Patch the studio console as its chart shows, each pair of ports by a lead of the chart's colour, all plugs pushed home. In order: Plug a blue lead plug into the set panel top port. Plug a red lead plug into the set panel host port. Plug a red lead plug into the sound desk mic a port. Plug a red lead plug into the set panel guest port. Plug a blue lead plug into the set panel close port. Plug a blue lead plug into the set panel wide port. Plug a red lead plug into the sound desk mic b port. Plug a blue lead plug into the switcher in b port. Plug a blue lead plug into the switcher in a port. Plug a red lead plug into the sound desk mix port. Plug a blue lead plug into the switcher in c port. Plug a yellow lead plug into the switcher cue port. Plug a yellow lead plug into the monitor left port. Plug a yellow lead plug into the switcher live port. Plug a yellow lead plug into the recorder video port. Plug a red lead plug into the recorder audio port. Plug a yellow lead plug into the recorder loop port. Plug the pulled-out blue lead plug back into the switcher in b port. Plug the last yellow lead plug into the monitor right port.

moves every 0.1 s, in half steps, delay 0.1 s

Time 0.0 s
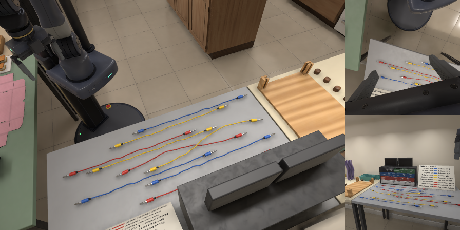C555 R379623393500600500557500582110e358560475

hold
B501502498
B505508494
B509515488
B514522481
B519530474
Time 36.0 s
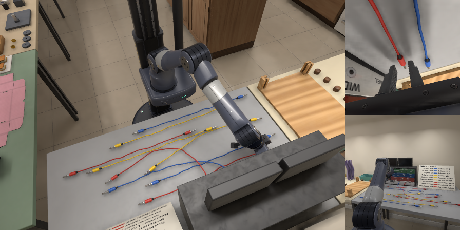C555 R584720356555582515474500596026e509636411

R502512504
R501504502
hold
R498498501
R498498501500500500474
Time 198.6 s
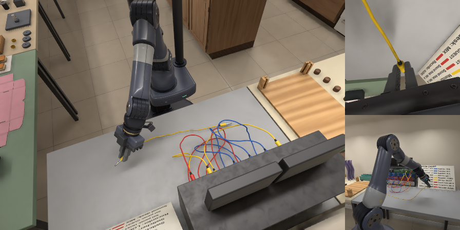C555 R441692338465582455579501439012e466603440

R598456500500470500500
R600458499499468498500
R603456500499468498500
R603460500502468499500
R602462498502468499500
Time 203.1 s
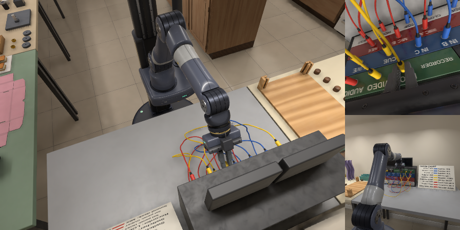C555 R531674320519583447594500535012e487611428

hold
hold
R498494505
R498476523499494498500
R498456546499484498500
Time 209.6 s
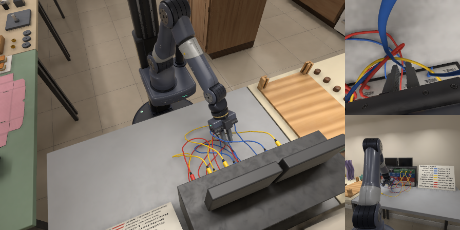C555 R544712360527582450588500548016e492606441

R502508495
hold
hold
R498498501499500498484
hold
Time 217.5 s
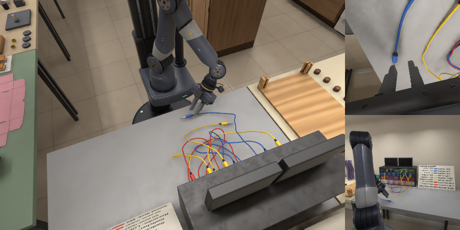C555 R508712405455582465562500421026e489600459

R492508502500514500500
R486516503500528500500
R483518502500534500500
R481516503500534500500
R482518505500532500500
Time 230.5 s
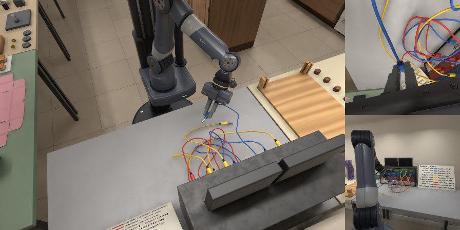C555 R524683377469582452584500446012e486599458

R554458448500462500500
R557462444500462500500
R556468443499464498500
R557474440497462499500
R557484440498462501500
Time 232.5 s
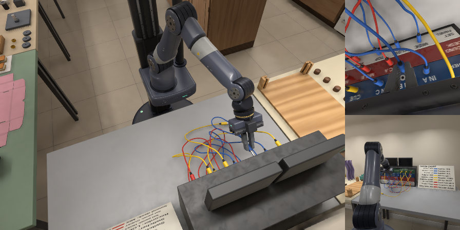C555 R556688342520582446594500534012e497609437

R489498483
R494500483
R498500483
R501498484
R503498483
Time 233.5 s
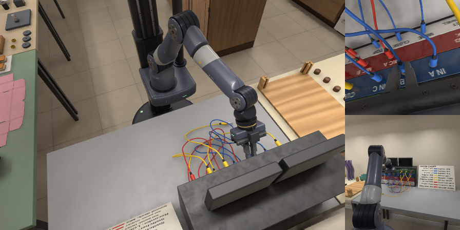C555 R557688332519583447594500534012e499614430

R511498477
R508498480
R506498486
hold
hold
R503498496
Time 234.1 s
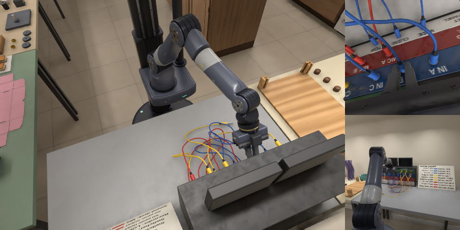C555 R558688330519583447594500534012e500616428

R501498502496498497514
hold
hold
hold
R496494506500500500500
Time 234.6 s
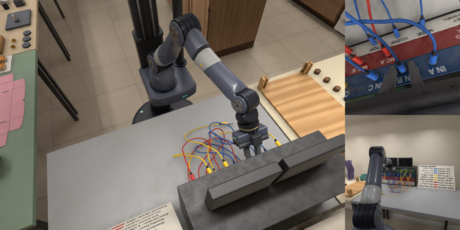C555 R558688330520582446594500535026e500615428

R491470522500496500500
R485444541500490500500
R481434559500482500500
R478442572500472500500
R474452582500466500500
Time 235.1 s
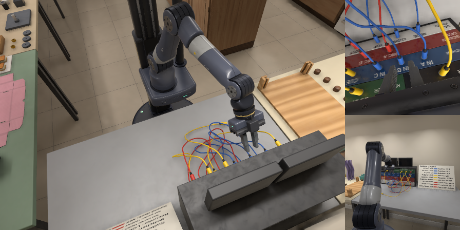C555 R555675342527582449588500547026e492606440

R474466590500464500500
R474482594500464500500
R474494594500464500500
R474508596503462501500
R476520595503462501500
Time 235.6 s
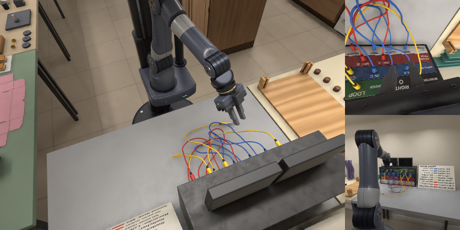C555 R547671367543582461567500574026e478598458

R475530593500462500500
R476538590500462500500
R478548585501462502500
R482556579503464501500
R484568571502464499500
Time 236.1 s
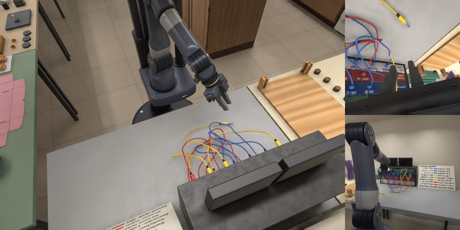C555 R541683391553582478537500593026e471596469

R486576561500462500500
R492582542501462502500
R498584523500464500500
R506578499500470500500
R509570482500474500500
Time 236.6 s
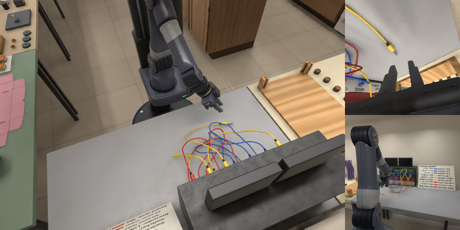C555 R540705400557582497505500600026e477598457

R509548478500484500500
R505528484500494500500
R503510492
hold
hold
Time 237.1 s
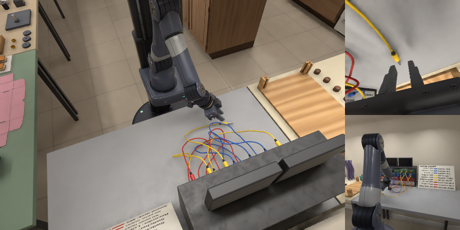C555 R542712397557582502498500600026e482601447

hold
hold
R501510493500498500500
R504520487
R508522485
R508522489
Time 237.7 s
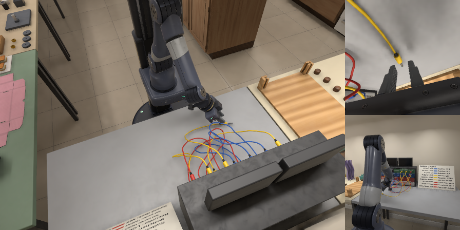C555 R543716394557582502497500600026e484603443

R507524492500498500500
R506524495
R504520498
R503512501
R501506502
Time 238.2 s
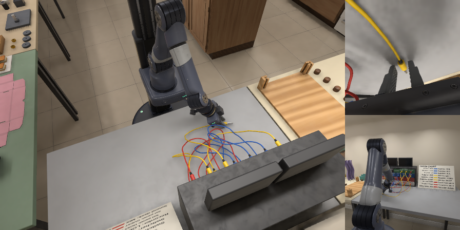C555 R545721393557582503496499600026e487606438

hold
hold
R498498501500500500474
hold
hold
hold
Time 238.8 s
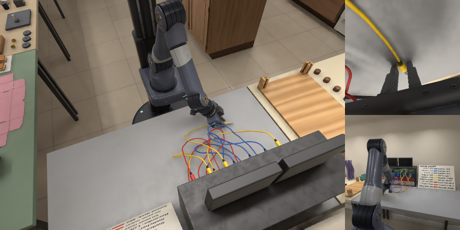C555 R545722393557582503496499600014e487606438

hold
hold
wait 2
R496488509
R490474521
R487466536500504500500
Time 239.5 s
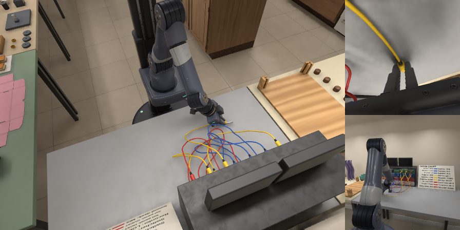C555 R544719395557582503496500600012e486604441

R484462544500508500500
R483452547500514500500
R486442543500520500500
R491432531500524500500
R496428518500526500500
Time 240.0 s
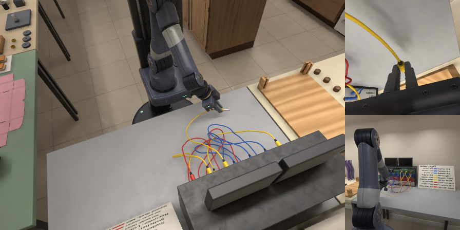C555 R541705406557582493512500599012e476597462

R500444504500520500500
R502464499500512500500
R501482497502506499500
hold
hold
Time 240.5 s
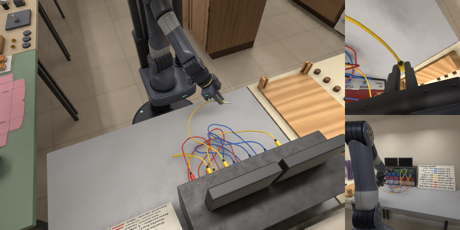C555 R541696407556582487523500597012e471596470

hold
R509464478500516500500
R518428455500530500500
R524418441500536500500
R527430433500536500500
R529438425500536500500
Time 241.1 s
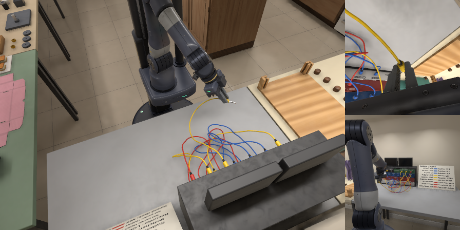C555 R545682396552582476543500590012e470596471

R530448418499536498500
R533460414499536498500
R535468409500538500500
R533478405500538500500
R532488408497536499500
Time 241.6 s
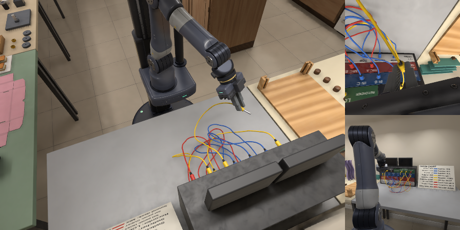C555 R555671373540583460571500571012e481598458

R532498408497536499500
R528508414499536498500
R523514426500534500500
R519516439500532500500
R511512461499524498500
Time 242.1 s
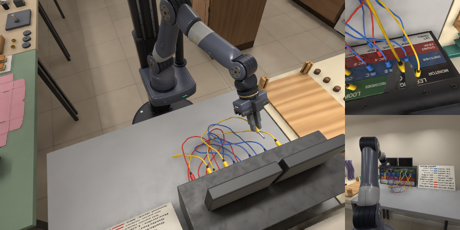C555 R563672350524582449590500544012e496606442

R506508477497514499500
R502502490497506499500
R500500500500502500500
hold
R496498502
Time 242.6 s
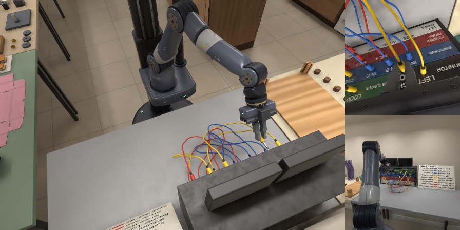C555 R565674345520582446594500535012e498608440

hold
hold
hold
R496498502
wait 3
R492496493
R486496485
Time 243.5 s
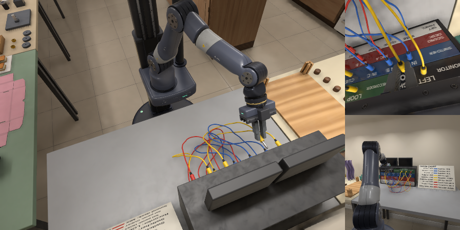C555 R564674345520582446594500535012e498608440

R487498482
R493498481
R498498483
R501498484
R503496483
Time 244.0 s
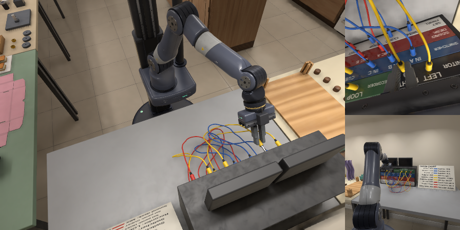C555 R563674340520582446594500535012e499610437

R504498482
R506498481
R507498479
R508498476
R508498476
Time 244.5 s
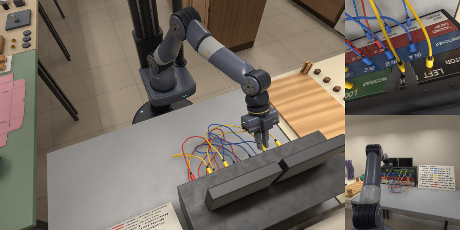C555 R564674336519583447594501534012e501613432

R508498476
R505498479
hold
hold
R501498493
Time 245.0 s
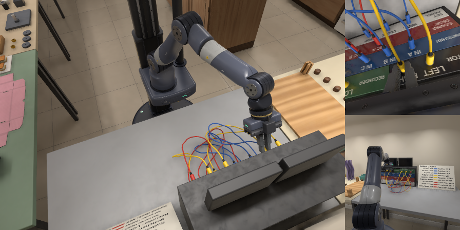C555 R565674333519583448594501535012e502615430

R500498500496500497515
R498498501496500497513
hold
hold
R497492504
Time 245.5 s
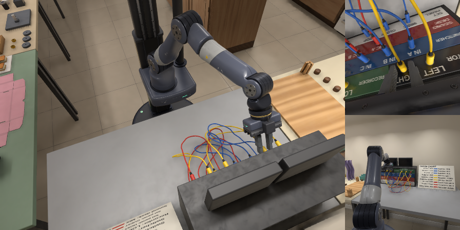C555 R565674333520582446594500535025e502614431

R493474517
R487456531500500500540
R478446540500500500540
R470448547500500500540
R458448555500500500540
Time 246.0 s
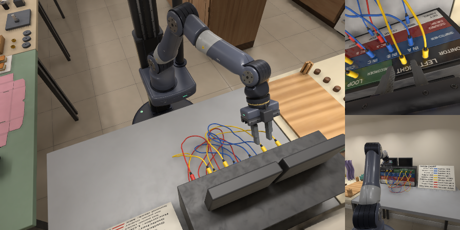C555 R561663341520582446594500535045e496608439

R448446562500500500540
R445446564500500500540
R443446565500500500540
R443446565503500501538
R443446565
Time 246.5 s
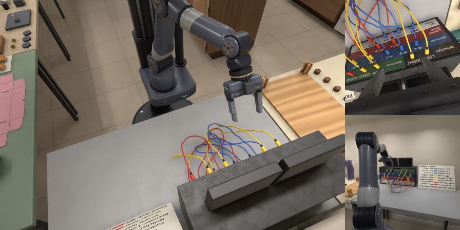C555 R547649358520582446594500535090e482599457

R445448564
R447452560
R460464545
R474478529
R487488513
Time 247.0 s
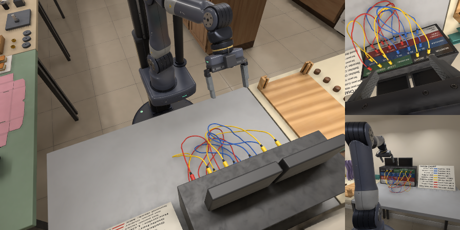C555 R535638371520582446594500535110e471596470

hold
R500500500
hold
hold
hold
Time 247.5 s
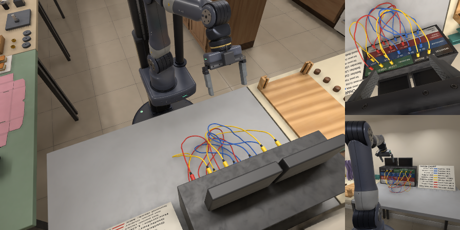C555 R534637372520582447594500535110e471596471

hold
R500500500
hold
hold
hold
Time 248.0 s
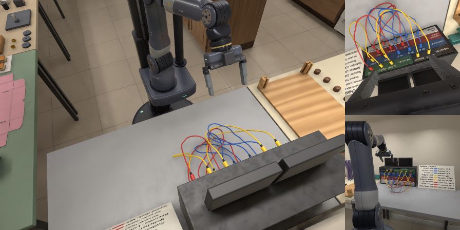C555 R535637372520582447594500535110e471596471

hold
hold
hold
hold
hold
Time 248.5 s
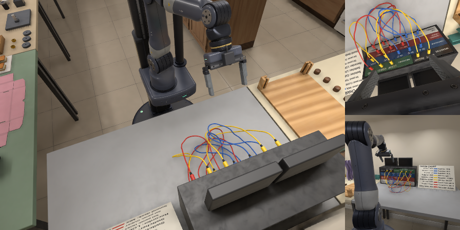C555 R535637372520582447594500535110e471596471

done
